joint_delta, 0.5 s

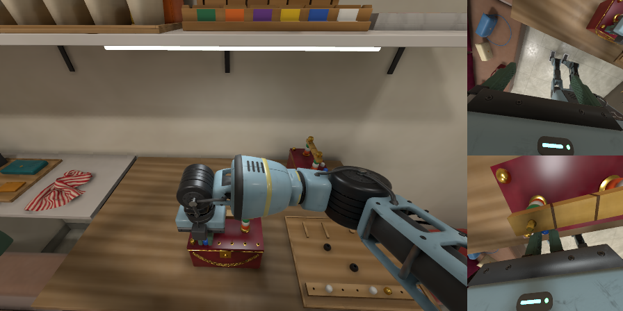R joints 92 8 -87 92 -104 91 -88, 422 34 921, -1 0 -100, -15 -99 0, 15. L joints 133 69 -75 130 -56 112 -111, 289 301 1205, 0 0 -100, 0 -100 0, 110. Torso joints 474. Base. Head -7 37. Camera 153 -10 1409, 79 -10 -60, -12 -99 0

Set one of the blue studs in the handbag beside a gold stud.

R500500500500500500495515 E500500
